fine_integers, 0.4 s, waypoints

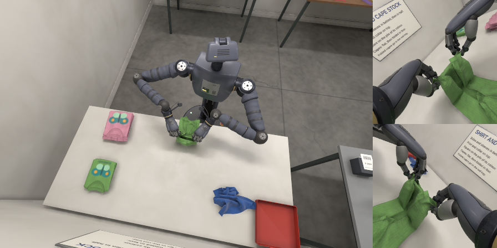R 465 -106 170, 17 27 -95, 70 65 31, 0, tips 16 43 122, 21 57 125, 4 56 124, -12 52 122, -27 54 110. L 443 20 169, 26 -18 -95, -90 31 -31, 2, tips 16 -42 122, 21 -59 125, 4 -59 124, -13 -55 122, -27 -58 110. Base. Camera 857 113 1298, -39 -15 -91, -37 93 1
46508,-10627,17009,12030,28045,4931,0,1619,4260,12209,2114,5707,12504,382,5649,12408,-1234,5216,12160,-2717,5412,10962,44333,2028,16938,-17220,24469,-4600,186,1605,-4195,12183,2083,-5874,12453,358,-5888,12430,-1260,-5520,12156,-2726,-5751,10961,0,0,0

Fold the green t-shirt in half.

46612,-10616,16890,12039,28079,4907,0,1622,4931,11998,2040,5006,12254,398,5421,12309,-1235,5210,12161,-2707,5410,10963,44360,2078,16828,-17230,24489,-4548,0,1622,-4745,11975,2054,-5292,12254,375,-5732,12370,-1261,-5514,12158,-2719,-5809,10962,-17,0,3
